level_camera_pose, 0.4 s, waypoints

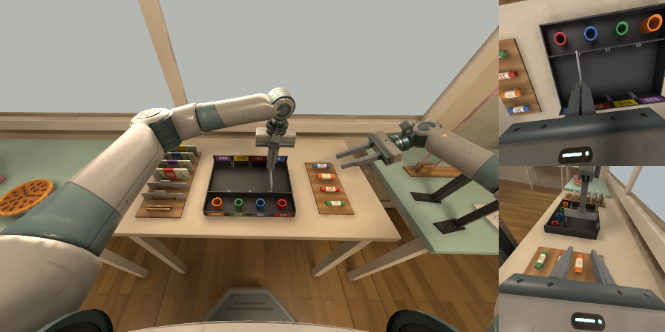R 363 464 464, -87 50 1, 1 0 100, 44. L 84 482 449, -1 100 0, -100 -1 2, 2. Base. Head 0 47. Camera 585, 0 73 68, 100 0 0
R591616366413550501501500600044 L521620362499600500400499502002 B500500500 E500500

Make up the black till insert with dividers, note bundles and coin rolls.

L521623364500600499400500502000
